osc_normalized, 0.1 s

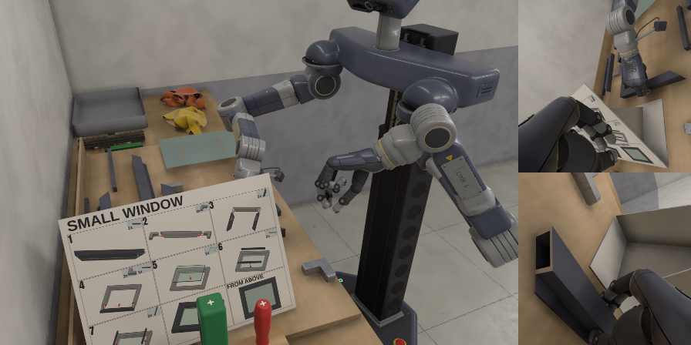R 514 61 38, 46 -6 -89, 14 99 0, 24, tips 15 27 124, 23 66 126, 6 66 125, -10 42 56, -22 42 50. L 399 299 259, 42 7 -90, -46 87 -15, 5, tips 15 -37 125, 24 -57 125, 6 -57 125, -10 -41 66, -21 -39 59. Base. Camera 844 847 749, -39 -76 -51, -89 46 -1

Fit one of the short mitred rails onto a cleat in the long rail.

[0.006, -0.001, 0.000, 0.000, 0.000, 0.000, 0.80, 0.000, 0.000, 0.000, 0.000, 0.000, 0.000, 0.000, 0.000, 0.000, 0.000, 0.000, 0.000, 0.000, 0.000, 0.000, 0.000, 0.000, 0.000, 0.000, 0.000, 0.000, 0.89, 0.000, 0.000, 0.000, 0.000, 0.000, 0.000, 0.000, 0.000, 0.000, 0.000, 0.000, 0.000, 0.000, 0.000, 0.000, 0.000, 0.000, 0.000]
